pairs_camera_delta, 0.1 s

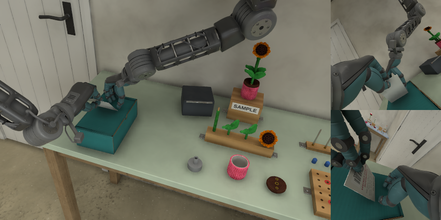R -180 -30 974, -12 78 62, -73 -49 48, 29, tips 18 25 124, 21 69 125, 4 69 125, -13 70 122. L -213 -32 857, 24 8 97, -28 96 -1, 0, tips 16 -39 123, 22 -49 125, 3 -49 124, -12 -47 121. Base. Camera 1452, 5 -79 -61

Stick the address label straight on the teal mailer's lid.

R: position x=+2 y=+3 z=+4 rotation rx=+0.5 ry=+0.1 rz=+0.0 grip=-1 thumb thumb_x=-4 thumb_y=+0 thumb_z=+0 index index_x=+0 index_y=+0 index_z=+0 middle middle_x=+0 middle_y=+1 middle_z=+1 ring ring_x=+0 ring_y=+0 ring_z=+0 | L: position x=+1 y=-8 z=-4 rotation rx=+1.7 ry=+0.5 rz=-0.5 thumb thumb_x=+1 thumb_y=-13 thumb_z=-5 index index_x=-2 index_y=+10 index_z=-4 middle middle_x=+1 middle_y=+4 middle_z=-3 ring ring_x=-1 ring_y=+1 ring_z=-1 | base forward=+0 left=+0 turn_left=+0.0
